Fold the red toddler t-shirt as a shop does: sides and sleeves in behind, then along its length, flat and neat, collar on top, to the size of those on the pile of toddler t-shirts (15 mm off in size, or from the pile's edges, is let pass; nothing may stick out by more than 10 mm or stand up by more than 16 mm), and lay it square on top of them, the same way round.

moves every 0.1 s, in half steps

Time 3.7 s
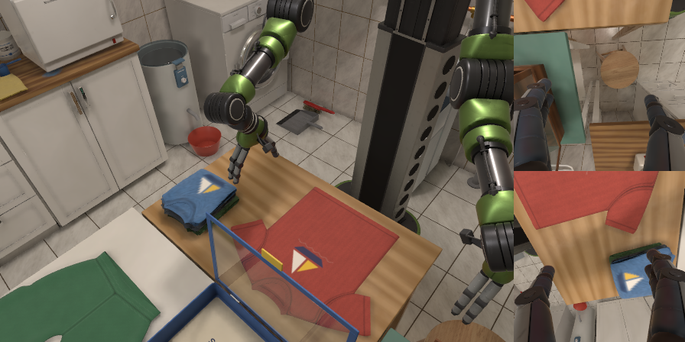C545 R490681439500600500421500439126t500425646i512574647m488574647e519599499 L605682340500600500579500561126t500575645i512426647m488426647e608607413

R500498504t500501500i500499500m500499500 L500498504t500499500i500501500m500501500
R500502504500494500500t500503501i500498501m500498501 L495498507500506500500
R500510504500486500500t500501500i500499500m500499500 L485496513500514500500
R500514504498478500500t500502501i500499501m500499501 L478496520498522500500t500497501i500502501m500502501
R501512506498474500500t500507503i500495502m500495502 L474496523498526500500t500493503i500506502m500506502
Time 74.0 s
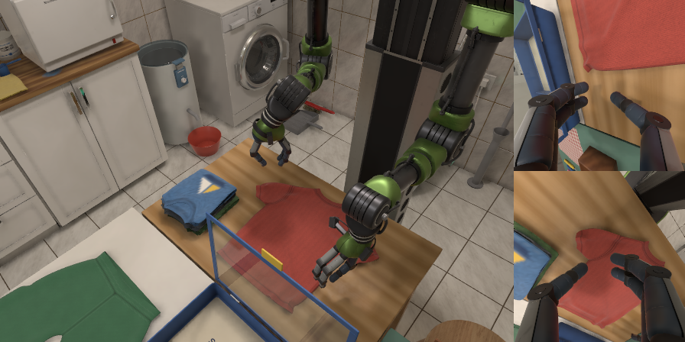C545 R502691454506600501599494509032t500475646i512524646m488524646e543658534 L533706364449581471570558541031t500524645i512477647m488476647e610659432

R466494523 L526498518498456502500
R466494523 L526500518500456500500
R466494525500498502500 L526500518502458500500
R466494525 L524500518504458498500
R468494523 L524502520504458496500i500501500m500501500
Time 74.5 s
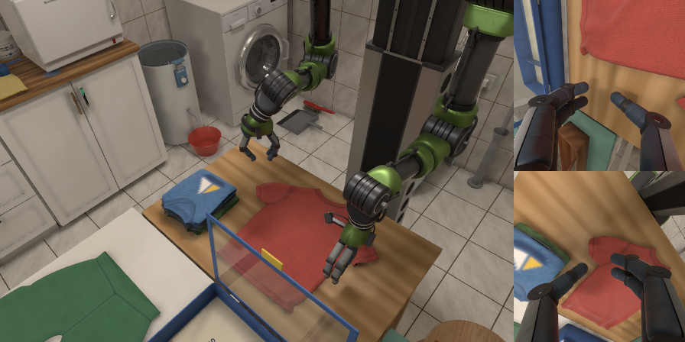C545 R494690459506600501599494511032t500475646i512524646m488524646e546657534 L539706367462582457553557562031t500524645i512477647m488476647e614660437

R468492523 L526502520506458495500t500499500
R468492523498498500500 L526502518506458495500
R468492523 L526502518508458497500
R468492523 L524504520510460495500
R468492523 L526504522510460495500
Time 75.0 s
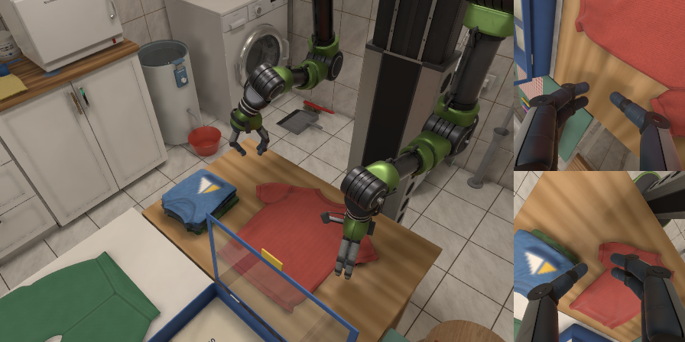C545 R486689464506600500599494512032t500475646i512524646m488524646e549657533 L545707371481585452532552579029t500524645i512478646m488477647e616660439

R468492523500498502500 L526504522512460497500
R468494521 L526504522512460497500
R470494521 L526504520514462497500
R470494521 L524504520514464499500
R470492521 L524506520514464499500m500501500
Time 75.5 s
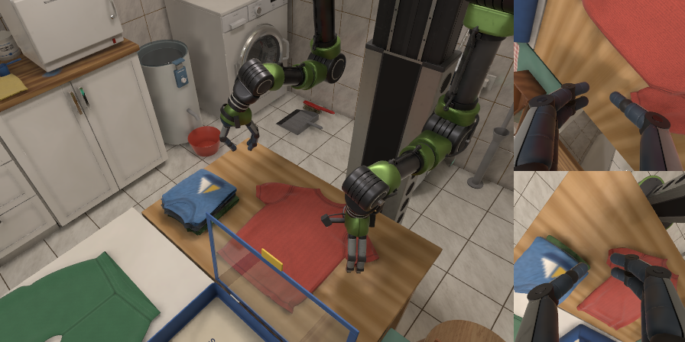C545 R479688468506600501599494512032t500475646i512524646m488524646e550658530 L550708376496590457508543590029t500524645i512478646m488477647e617660439

R470492521 L524506522514464501500
R472492521 L524506524514464501500
R472492521502498500500 L524506524516466501500
R474494521 L524508524516468502500
R474494521 L524510524518470504500
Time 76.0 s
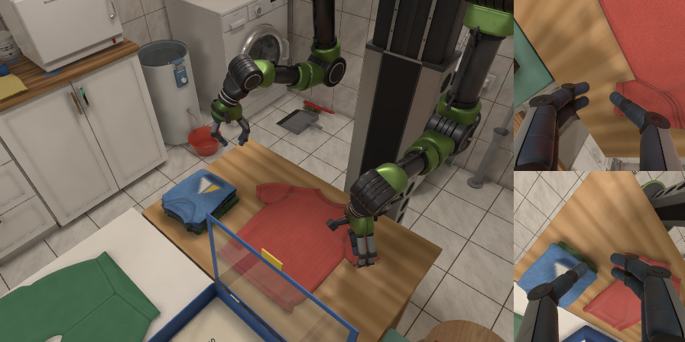C545 R472686473506600501599494513032t500475646i512524646m488524646e550658526 L556710381506595468483532593029t500524645i512478646m488478647e618660441

R474494521 L522512524520472504500
R474492519 L520512524521474506500
R476492518 L520514524521474506500
R475494516 L520514524521476508500
R477494516 L518514522523478508500
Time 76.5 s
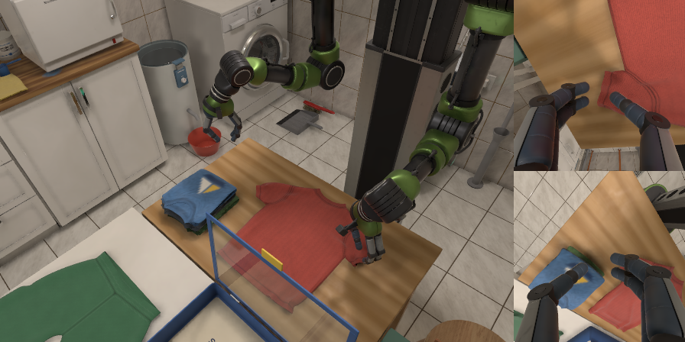C545 R466685477506600501599494513032t500475646i512524646m488524646e548659523 L560714387506599485463516591029t500524645i512478646m488478647e620660443

R475494516500498502500 L518516522523480510500t500499500i500501500
R477494516 L518516522521482510500
R483494514 L514512519515486509500
R491496509 L509506511509492505500
hold
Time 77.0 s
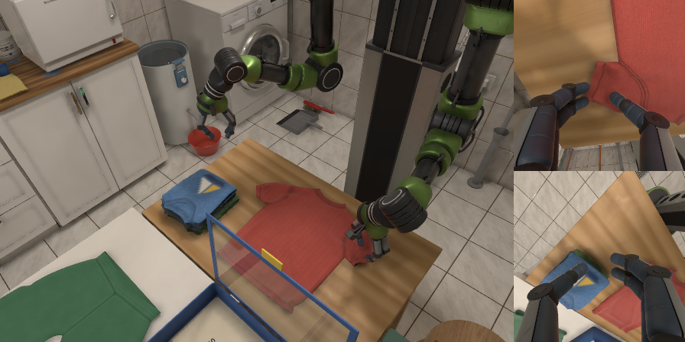C545 R462684479505600501599494514032t500475646i512524646m488524646e546659521 L563716391501600498452502588027t500523645i512479646m488478647e621659446

L502500502
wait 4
R504498502
hold
hold
hold
L500504502
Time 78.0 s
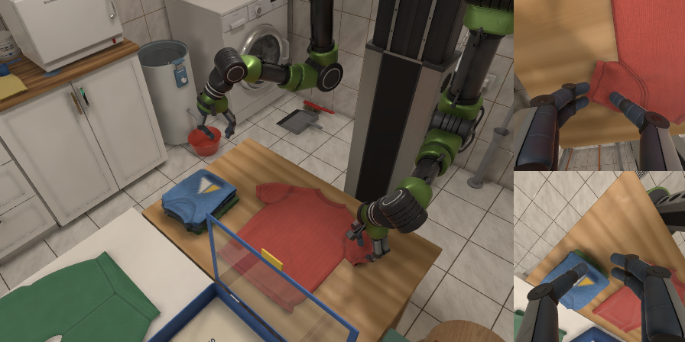C545 R462684479505600501599495514032t500475646i512524646m488524646e546659521 L563716391501600498452502588027t500523645i512479646m488478647e621659446

L500508502500504500500
L498514504500506500500
L498516504500508500500
L498518504500508500500
L498520504500508500500
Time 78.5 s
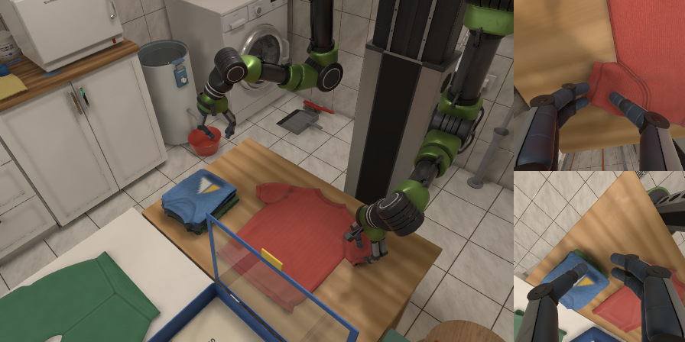C545 R462684479505600501599495514032t500475646i512524646m488524646e546659521 L562719391501600499456502590027t500523645i512479646m488478647e621659445

L496520504500508500500
L496520504500508500500
L496516504
L498512504500506500500
L500508502
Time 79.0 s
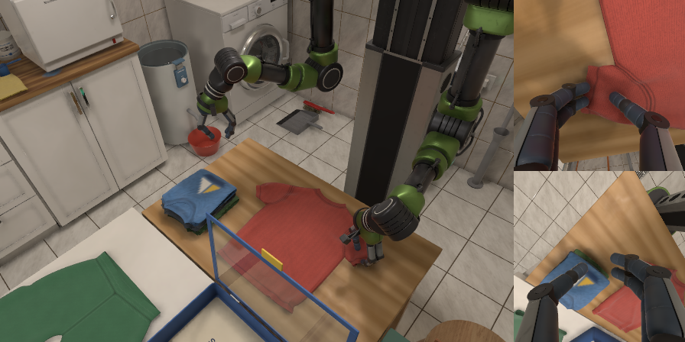C545 R462684479505600501599495514032t500475646i512524646m488524646e546659521 L561724392501600499461502592027t500523645i512479646m488478647e620660444

L502504502
L502502504t500495499i500504499m500505499
L500502504t500487496i500510497m500511497
L501502506t500478491i500517494m500518494
L501500506t500475487i500521492m500521491
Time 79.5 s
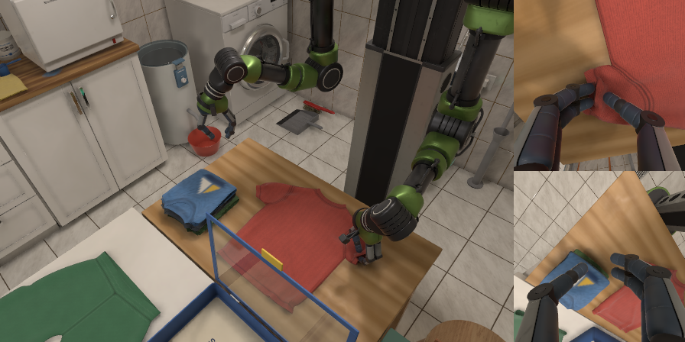C545 R462684479505600501599495514032t500475646i512524646m488524646e546659521 L561724392501600499462502592005t500510641i512488644m488488644e620660444

L501500506t500483491m500516494
L499498506t500490496i500510497m500511496
L499498506t500492497i500508497m500509497
L499498506t500488495i500511496m500512496
Lt500484492i500515494m500515494
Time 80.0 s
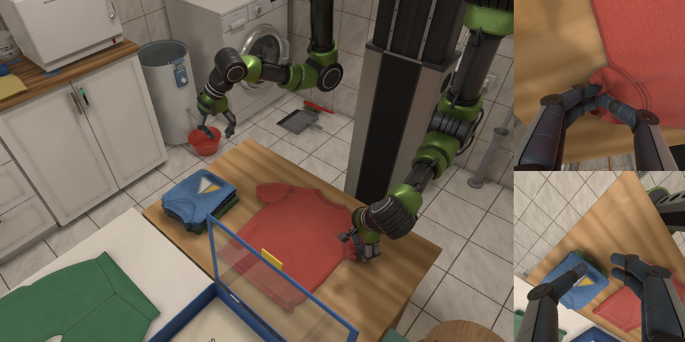C545 R462684479505600501599495514032t500475646i512524646m488524646e546659521 L561724393501600499462502592000t500504640i512493643m488493643e621659444

L501500506t500483491i500516493m500516492
L499500506t500482490i500517492m500517492
L499500506
hold
Lt500482489m500518491
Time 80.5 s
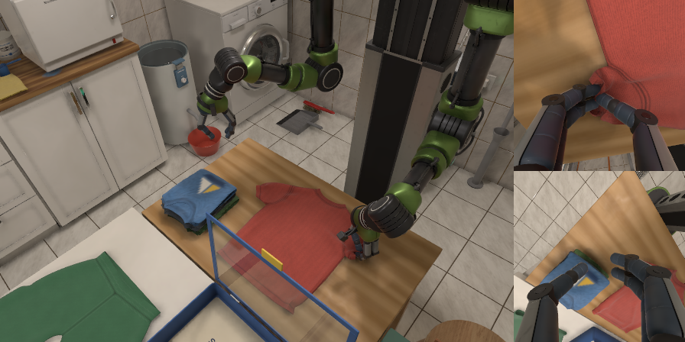C545 R462684479505600501599495514032t500475646i512524646m488524646e546659521 L560724394501600499462502592000t500504640i512493644m488493644e621659445

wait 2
L500488504496496500500
L499478506492494499500
L495470509487492495500
L495468511485492493500
L491468511485490493500
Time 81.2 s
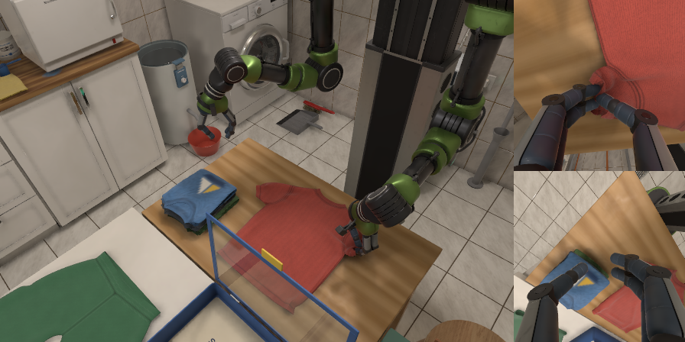C545 R462684479505600501599495514032t500475646i512524646m488524646e546659521 L559720395504600492458509590000t500504640i512493644m488494644e623659446

L489468511485488493500i500517491
L487468513485488493500
L487470515485488493500
L486470517485486491500
L484472518485484491500
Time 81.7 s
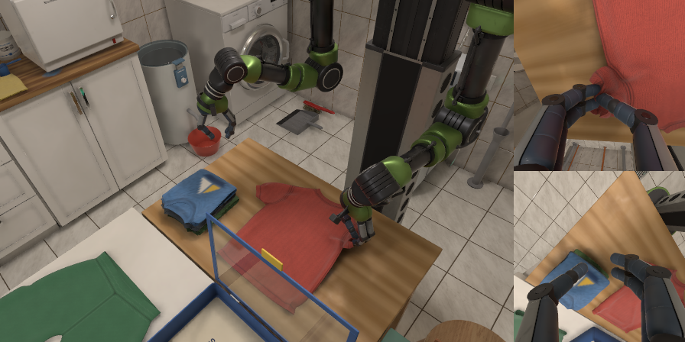C545 R462684479505600502599495514032t500475646i512524646m488524646e546659521 L557713398511598482451521584000t500504640i512493644m488494644e626659447

L480472520483484492500
L478474522483484490500
L474478525483484490500
L474482526485482489500
L473486529485482489500
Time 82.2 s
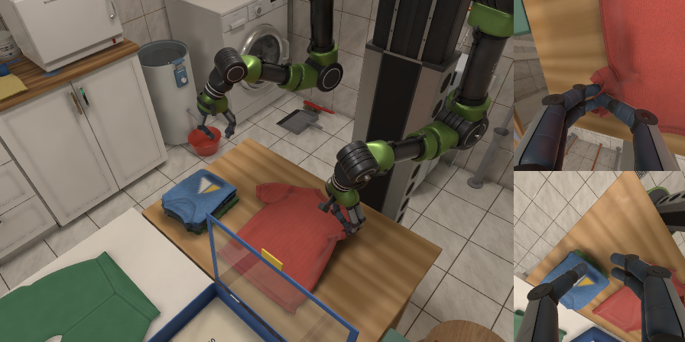C545 R462684479505600501599495514032t500475646i512524646m488524646e546659521 L552708402522593471443536574000t500504640i512493644m488494644e626659444

L471488529485482487500
L469490529485482487500
L469492531485482487500
L467494533487482487500
L467496533487482485500
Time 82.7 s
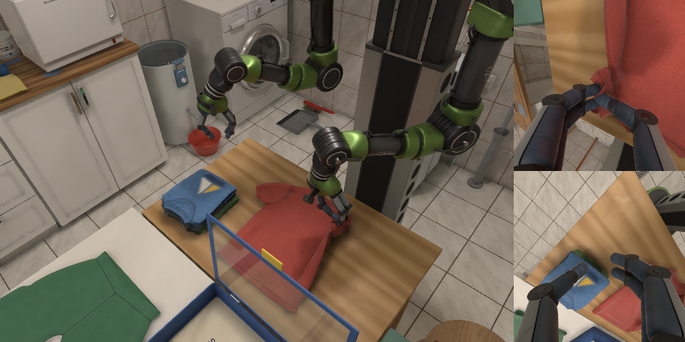C545 R462684479505600502599495514032t500475646i512524646m488524646e546659521 L545706408536586465438550560000t500504640i512493644m488494644e618660440

L467502531487482485500
L467508531489482485500
L465514531489484487500
L467520531489484487500
L469524531491486487500
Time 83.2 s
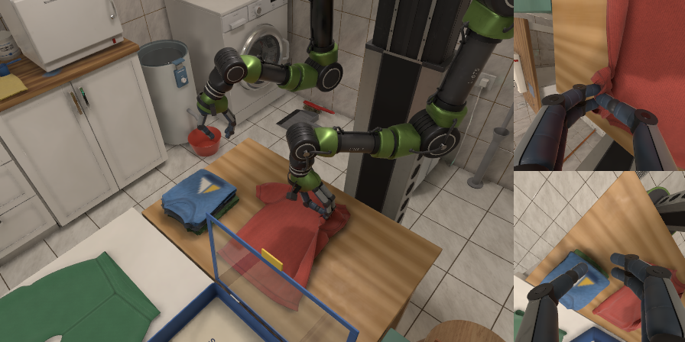C545 R462684479505600501599495514032t500475646i512524646m488524646e546659521 L537708415550578462438563546000t500504640i512493644m488494644e605659438

L471526529493486489500
L472526527495488492500
L476528522495488494500
L482528520498490496500
L484528518498492496500
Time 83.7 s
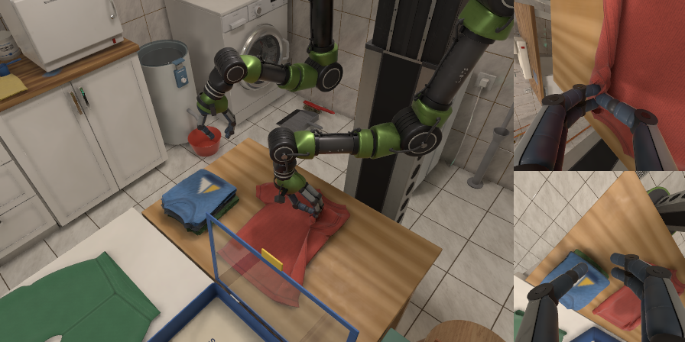C545 R462684479505600501599495514032t500475646i512524646m488524646e546659521 L531714421559572464438569537000t500504640i512493644m488494644e595657438

L487528515498492498500
L489524513498494498500
L495516507500496500500
hold
hold
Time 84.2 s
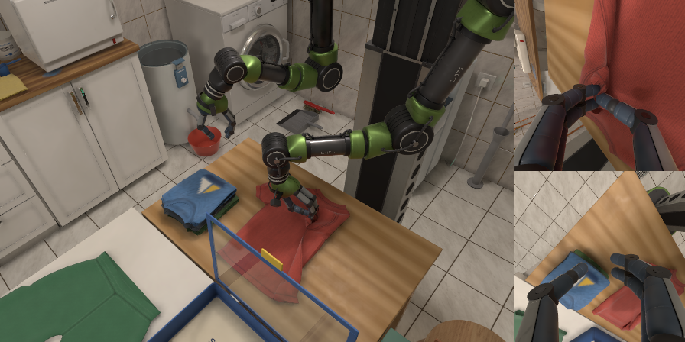C545 R462684479505600501599495514032t500475646i512524646m488524646e546659521 L529719423562571466438571534000t500504640i512493644m488494644e590656439

hold
hold
hold
L498502504
L497504506
L493506509
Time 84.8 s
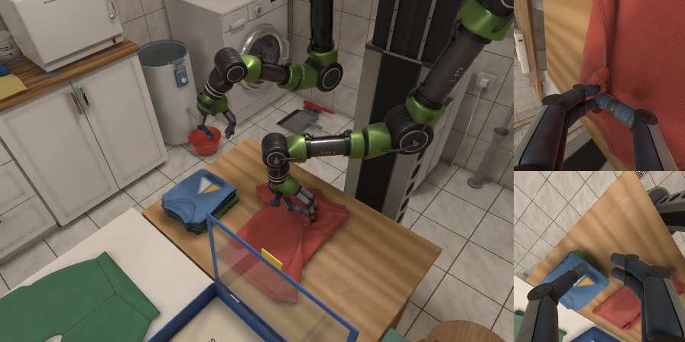C545 R462684479505600501599495514032t500475646i512524646m488524646e546659521 L528719424562571466438571534000t500504640i512493644m488494644e590656439

L493506509m500517491
L495502509t500489494i500511495m500511494
L497498506t500503502i500499500m500499500
L497496506t500515505i500489502m500489502
L497494506t500515505i500490502
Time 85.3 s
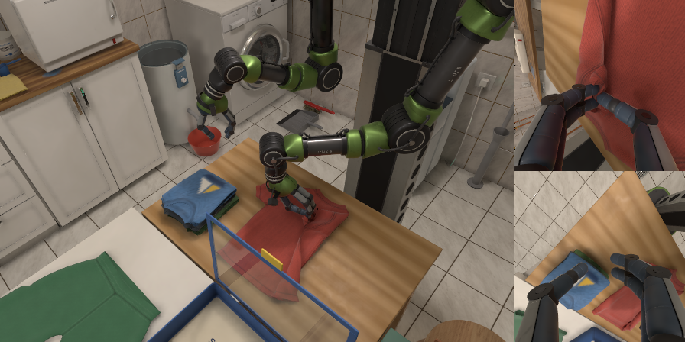C545 R462684479505600501599495514032t500475646i512524646m488524646e546659521 L527720425562571466438571534000t500508642i512490645m488491645e588655439

L497494506t500517503i500486502m500486502
L496494504t500507501i500494501m500494501
L496494504t500507500i500493500m500493500
L497494506i500496500
L491492513t500503500m500496500
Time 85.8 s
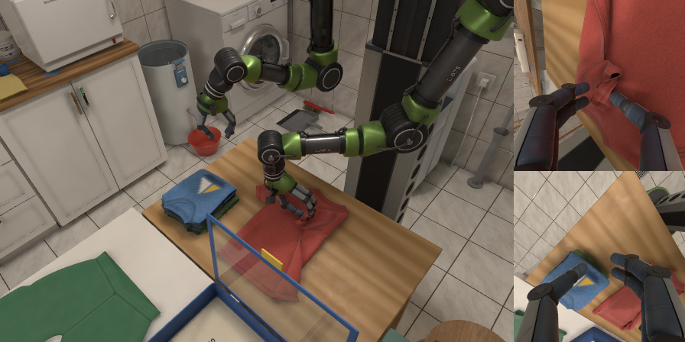C545 R462684479505600501599495514032t500475646i512524646m488524646e546659521 L525719426562571466438570534030t500525645i512477646m488477646e587655439

L484490518500500504500
L478482520503500508500
L477476516505500510500
L482466506507500511500
L491460493507502513500
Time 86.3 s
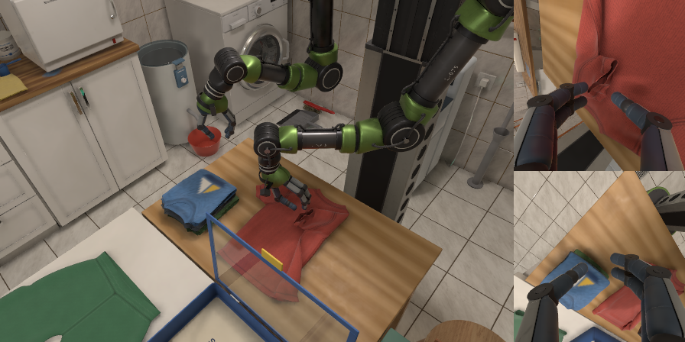C545 R462684479505600501599495514032t500475646i512524646m488524646e546659521 L520715430558575468434566536033t500526645i512476646m488476646e586654440

L496454480507502513500
L498454474507502513500
L495456470509504513500
L495458466509504515500
L494464460510504517500
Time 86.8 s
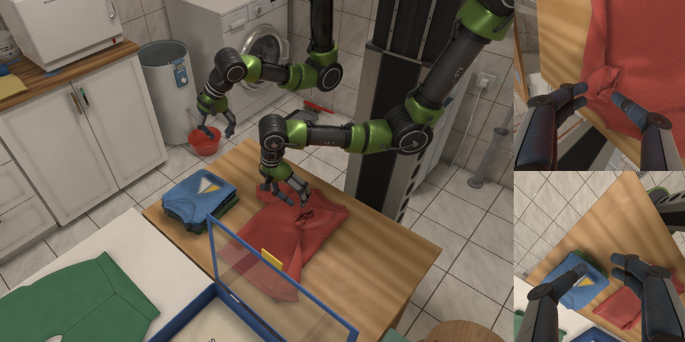C545 R462684479505600501599495514032t500475646i512524646m488524646e546659521 L519705424549583472428556542033t500526645i512476646m488476646e590656438

L498472454510504517500
L499480450510506517500
L501484448510506517500
L503488447509506515500
L503488447509506515500
